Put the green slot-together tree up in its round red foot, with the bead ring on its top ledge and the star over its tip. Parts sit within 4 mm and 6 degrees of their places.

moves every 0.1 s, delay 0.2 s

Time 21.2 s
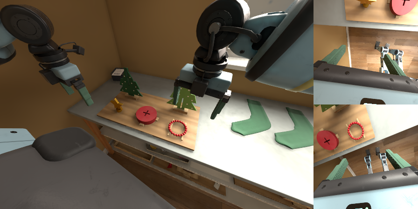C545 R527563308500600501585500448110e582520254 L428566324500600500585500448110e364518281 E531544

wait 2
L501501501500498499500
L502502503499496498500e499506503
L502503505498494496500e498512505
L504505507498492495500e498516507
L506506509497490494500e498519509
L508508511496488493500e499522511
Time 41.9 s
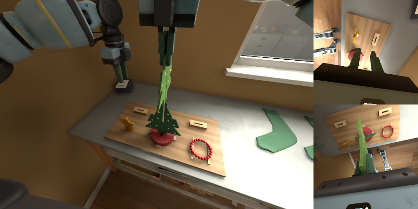C542 R504529320500600501595501469006e560504276 L463558351501600500532500595028e407517299 E510542

R500522500e508503502
R500531500e510505503
R500535500499500500500e511511504
R500534501
R500527500 L500500500
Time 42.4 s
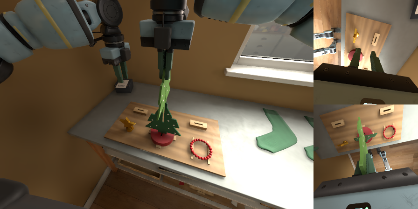C542 R504540320500600501595500469006e564507277 L463558351501600500532499595028e407517299 E510542

R500518500
R500509500
hold
hold
hold
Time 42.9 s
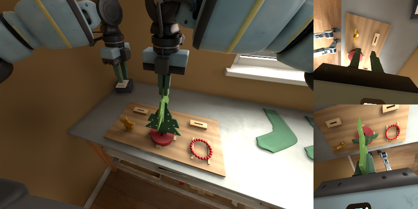C542 R504552320500600501595500469006e568513279 L463557351501600500532500595028e407517299 E510542

R500505500
R500511500
R500515501
R500517501
R500521500
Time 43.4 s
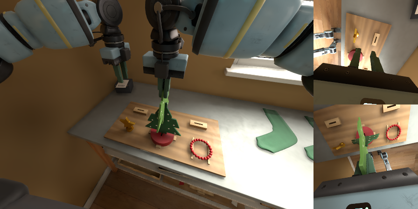C542 R504556320500600501595500469006e568514280 L463557351501600500532500595028e407517299 E510542

R500525499
R500531500500501501500
R500534500
R501529500501500501500
R500521500e504506501
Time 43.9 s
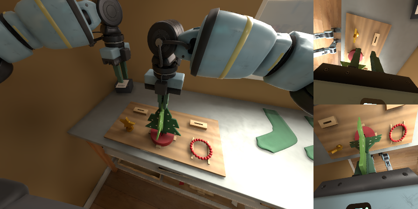C542 R504570321499600501595501468006e570521282 L463557351501600500532500595028e407517299 E510542

R500513500e501504501
R500507500e500503501
hold
R501501500
R501501500500500499500
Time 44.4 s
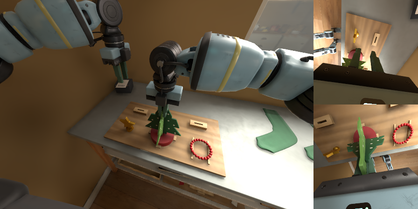C542 R504579321499600501595501469006e572525283 L463558351500600500532500595028e407517299 E510542

R502501500
hold
R502500499
hold
R502499499
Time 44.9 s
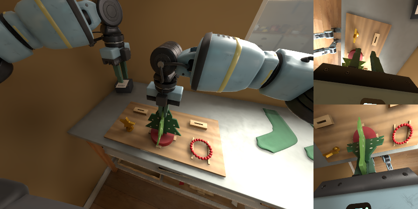C542 R505579320499600501595501469006e573525282 L463558351501600500532500595028e407517299 E510542

R502500500499500498500
R502500500
hold
R503501499
R501503499
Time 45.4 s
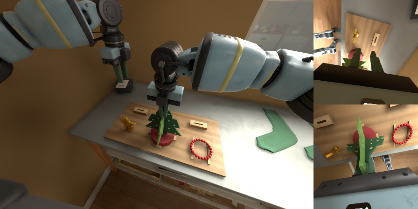C542 R505579320499600501595502469006e573525282 L463558351501600500532500595028e407517299 E510542

R500505500
hold
R500501500500500499500
hold
hold
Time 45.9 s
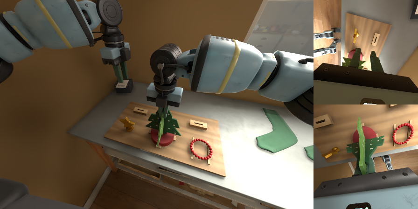C542 R505580320499600501595501469006e573526283 L463558351501600500532500595028e407517299 E510542

R500504500
R500508501
R499509501
R499508501500500499500
hold
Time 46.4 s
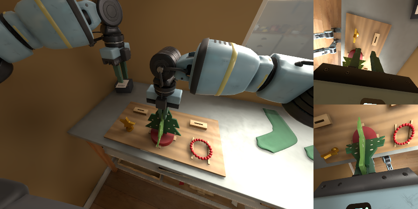C542 R504582321499600501595501469006e572527283 L463557351500600500532500595028e407517299 E510542

R500501500
hold
hold
R500500500500500500518
hold
hold
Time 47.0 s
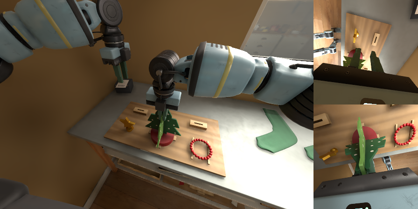C542 R504584321500600501595500469006e572528283 L463557351500600500532500595028e407517299 E510542

hold
R500499499
R498494493
R495487485
R492479474
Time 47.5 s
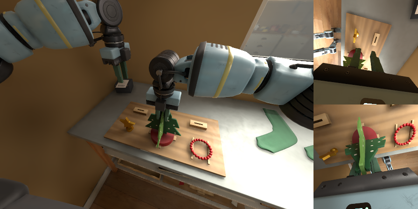C542 R504584320500600501595500469024e572528283 L463557351500600500532500595028e407517299 E510542

R495475469500501500540
R516486477500506500540
R539501488500511500540e537495489
R551509495499513500540
R552511497499513500540 L500502499500500500516
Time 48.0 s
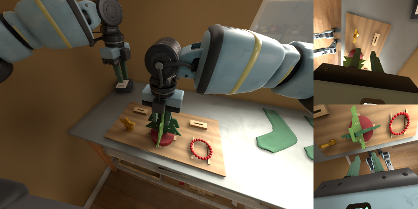C542 R504575308500600502594500465041e577522281 L463557351501600500532499595028e408517299 E510542

R552512497499513500540 L499509494
R551514497500513500500 L498517488
R548520498500513500500e537510479 L497527480
R543527499500511500500e532512480 L497537474500499501500
R533536499499508500500 L497544474
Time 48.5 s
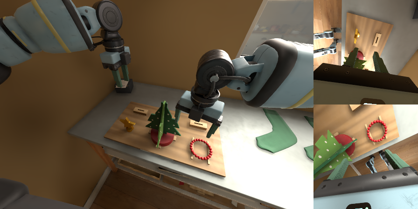C542 R532581306500600501582501443109e602526271 L463562348501600500532499595044e404519299 E510542

R523544499499506499500 L497548478e483516496
R513547500500504499500 L497548485
R505545500 L498546492500500500500
R501535500 L500536496
R499523500 L500524499
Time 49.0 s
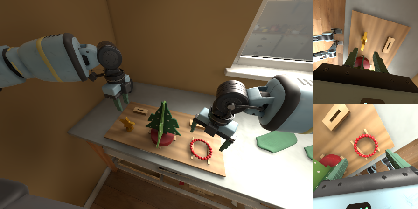C542 R549602305500600500573500432109e613536264 L461585336500600501531500595044e394527297 E510542

R500510500 L500511500
R500503500
hold
hold
R500509500e499501501 L500509500500500500490
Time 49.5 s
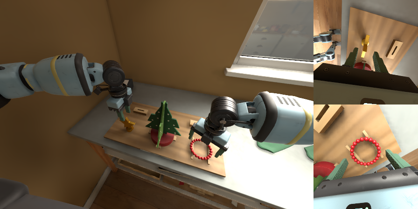C542 R549613305500600501573500431109e613542265 L461597335500600501531500595044e394533298 E510542

R500517501500500501500 L500519500
R500519501 L501527499
R501516500 L501531499
R501509500 L500527499e502509502
R500503500 L500520500
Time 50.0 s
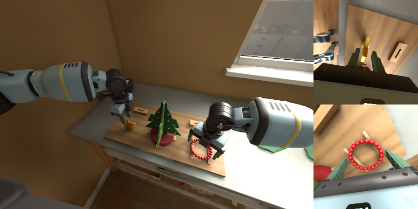C542 R549620306500600501573501431109e612544266 L461606334500600500531500595034e394536298 E510542

L500510500
hold
L500500500
R500500500500500500476 L500500500500500500466
hold
hold
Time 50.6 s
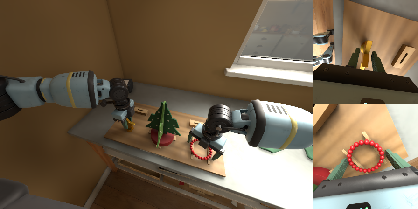C542 R549622306500600501573501431109e612546266 L461614334500600501531500595034e395540299 E510542

hold
hold
hold
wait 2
R500489500 L500490500
R499477500 L500479500
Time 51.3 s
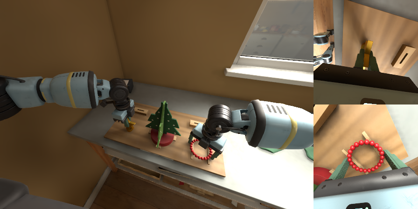C542 R549622306500600501573501431100e612546266 L461614334500600500531500595012e395540299 E510542

R496464501 L499468502
R493455503 L498461503
R490449505e493472503 L497454508e499479496
R488447505 L496451510e501476496
R487446506 L496448511e503479497
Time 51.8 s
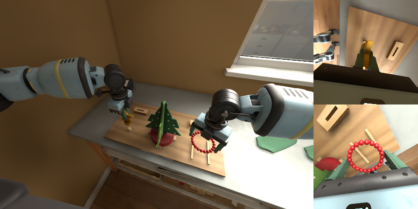C542 R547604307499600501573501431100e612539265 L461598336500600501531499595012e394535298 E510542

R487447506 L496448512e506480498
R486448506 L496450512500501500500e507480498
R483450507 L496450511e508478497
R475456511 L496452511500500500500
R465464515 L496456510
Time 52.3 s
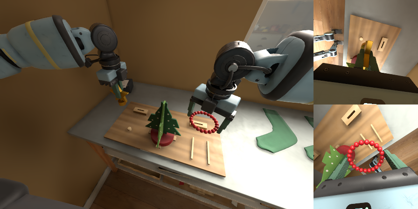C542 R539574310499600501573501431100e605523267 L458569342500600501532499595012e396523296 E510542

R457478520 L497466508
R453491522 L498478506
R452500521 L499490503
R456504520e453499513 L500497501
R468508515502499500500e466500508
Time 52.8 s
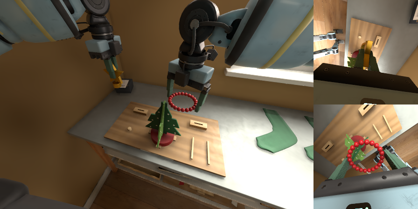C542 R518560319500600500573500431100e584516276 L457551347500600500531500595012e401515296 E510542

R482510509e482505505 L500500500
R493508504
hold
hold
hold
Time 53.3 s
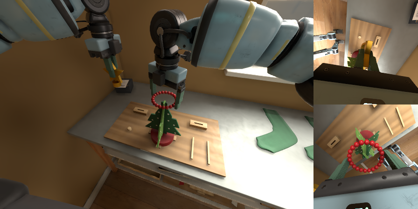C542 R506564325500600501573501432100e569517280 L457550347500600501531499595012e402514296 E510542

R500509500499501500500
R500519500
R500528500
R500531500
R500529499
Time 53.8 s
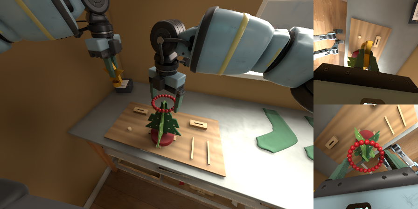C542 R505569325500600501573501431100e569519281 L457550347500600501531499595012e402514296 E510542

R500522500
R500517500
R500513500
R500511500
R500509500
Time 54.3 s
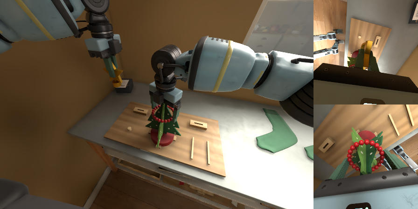C542 R505583325500600501573501431100e571526283 L457550347500600501531499595012e402514296 E510542

R500506500
hold
hold
R501501500500500500510
hold
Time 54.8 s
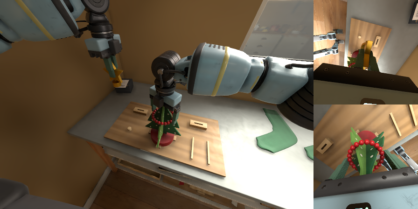C542 R505586325500600501573501431100e571528283 L457550347500600501531499595012e402514296 E510542

hold
hold
R499495500
R499486500
R500474500
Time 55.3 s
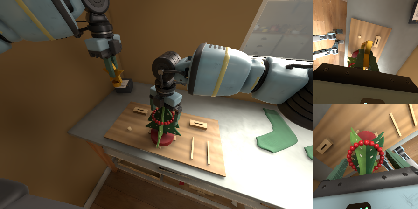C542 R506586325500600501573501431110e571528283 L457550347500600501531499595012e402514296 E510542

R500463500e497479495
R501455500
R503452499
R515461497 L505500498
R533477494 L514500494
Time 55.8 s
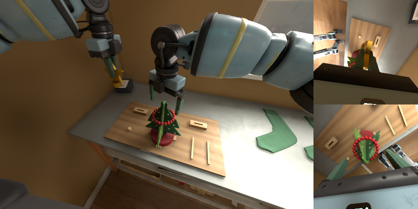C542 R506567325499600501573501431110e570520282 L457551347500600501531499595012e402514296 E510542

R546490491 L526501489
R550496490 L538501484e518494504
R550498491e542499483 L545501481e524492505
R549497490e540499481 L547500479e528493506
R549497490e538502480 L548501478e530494506
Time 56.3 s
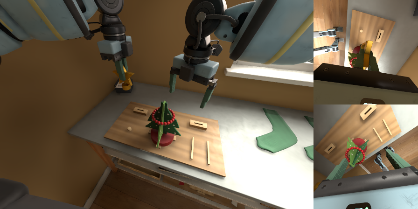C542 R526558321499600501573501431110e585515275 L470551341500600501531499595012e407513297 E510542

R550498491e536504479 L549502479e534494505
R548498491e533504478 L548501480e535494503
R545497491 L546501480
R537498492 L536503484
R526499495 L522508490
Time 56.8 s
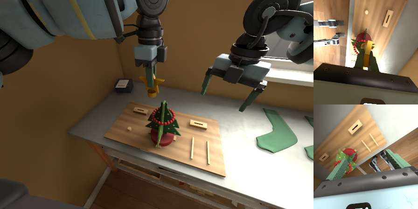C542 R553556315499600501573501431110e607516263 L497551329500600501531499595012e424509299 E510542

R514500498 L510508496
R505500499 L503504499499500500500
hold
L500500500
hold
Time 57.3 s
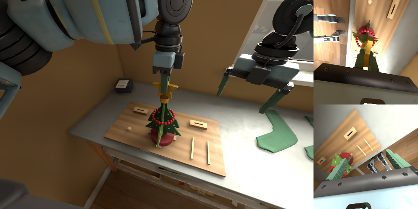C542 R564556313499600501573501431110e615518257 L506554325500600500531500595012e433510300 E510542

L500502500
L500505500501500500500
L500508500
L501509500
L501509500
L500509500
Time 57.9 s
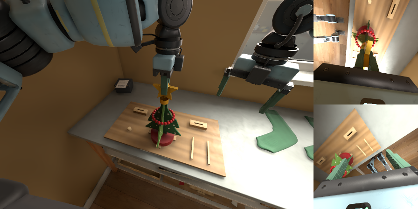C542 R563556313500600501573501431110e615518257 L506556325500600501531499595012e433510301 E510542

L500507500
L500503500
hold
hold
L500501500500500500524
hold
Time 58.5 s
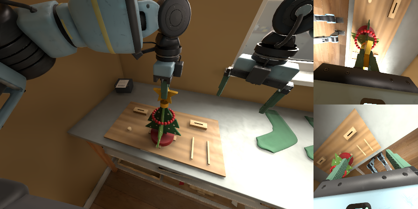C542 R563556313500600501573501431110e615518257 L506560325500600501531499595012e432512302 E510542

hold
hold
L500495500
L500487500
L500477499e503486494
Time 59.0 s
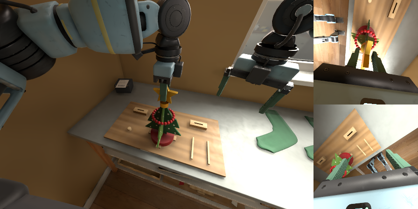C542 R563556313500600501573501431110e615518257 L506560325500600501531499595036e432512302 E510542

L500467499
L495463502
L486465505
L474473510
L464486515
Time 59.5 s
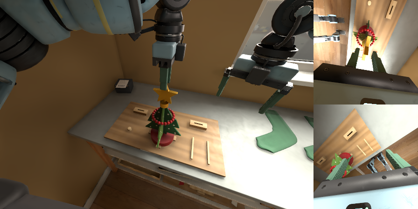C542 R563556313500600501573501431110e614518257 L505546325500600501531499595036e434506299 E510542

L460494517
L462496516e473501497
L469497513e479499496
L478498509
L488499505
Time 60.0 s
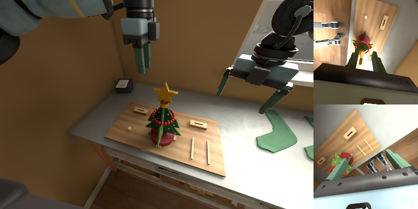C542 R564556313500600501573501431110e615518257 L487538333500600501531499595036e422505297 E510542

L496499502
L499500501
hold
hold
hold
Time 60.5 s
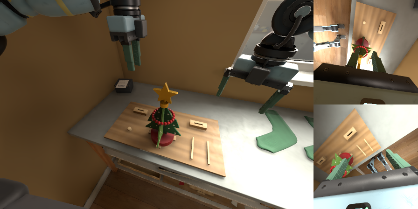C542 R563556313500600501573501431110e615518257 L480537336500600501531499595036e418505297 E510542

hold
hold
hold
hold
hold
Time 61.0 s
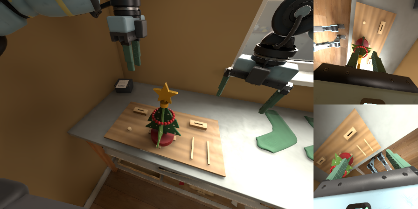C542 R563556313500600501573501431110e615518257 L480538336500600501531499595036e418505297 E510542

hold
